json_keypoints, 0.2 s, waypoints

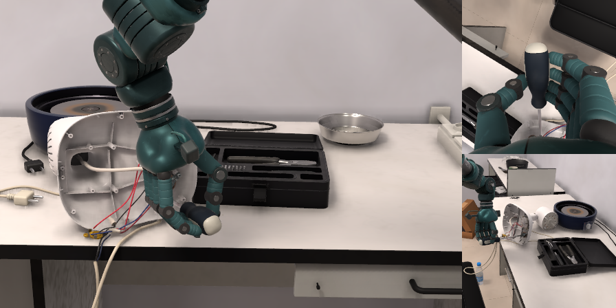R 377 442 91, 1 -35 -94, -42 85 -32, 24, tips 0 -23 145, 35 18 146, 12 20 146, -12 18 146, -35 16 146. Camera -571 403 510, 94 -1 -33, 0 -100 2
{"arm": {"points": [375.8, 484.5, 203.0, 385.8, 423.4, 97.9, 367.2, 460.6, 83.7], "thumb": [0.0, -23.4, 144.6], "index": [34.5, 18.5, 146.2], "middle": [11.5, 19.6, 145.6], "ring": [-11.5, 17.9, 146.4], "little": [-34.5, 15.7, 146.4]}}

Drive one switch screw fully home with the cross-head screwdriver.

{"arm": {"points": [376.9, 484.7, 203.1, 383.9, 429.9, 95.5, 371.5, 454.6, 86.1], "thumb": [0.0, 4.0, 133.3], "index": [34.5, 6.3, 142.4], "middle": [11.5, 6.1, 140.7], "ring": [-11.5, 7.8, 143.1], "little": [-34.5, 6.5, 143.3]}}
